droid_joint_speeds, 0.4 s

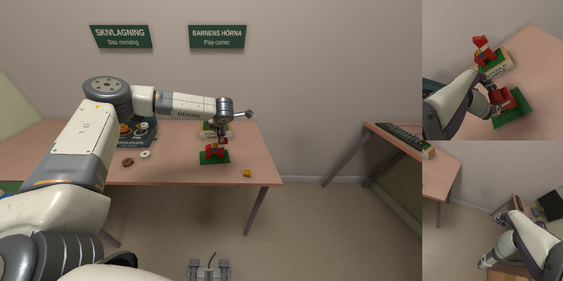R joints 85 90 -46 125 -89 92 -144, 401 -380 324, 0 0 -100, 100 0 0, 96, tips 15 -12 123, 21 106 124, 4 106 125, -13 107 122, -28 104 102. L joints 106 36 -113 95 64 -75 93, 643 206 137, 0 0 -100, -87 -49 0, 37, tips 15 -21 124, 24 -73 126, 7 -73 125, -10 -40 61, -22 -40 55. Torso joints 612. Base. Head 23 39. Camera 129 34 555, 71 31 -63, 40 -92 0

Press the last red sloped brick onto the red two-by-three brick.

[0.00, 0.00, 0.00, 0.00, 0.00, 0.00, 0.00, 0.00, 0.000, 0.000, 0.000, 0.000, 0.000, 0.000, 0.000, 0.000, 0.000, 0.000, 0.000, 0.000, 0.000, 0.000, 0.000, 0.13, 0.06, 0.07, 0.07, 0.11, -0.12, -0.09, 0.25, 0.000, 0.038, 0.000, 0.000, -0.038, 0.000, 0.000, -0.040, 0.000, 0.001, 0.001, 0.004, 0.000, 0.003, 0.009, 0.000, 0.000, 0.000, 0.000, 0.00, 0.00]
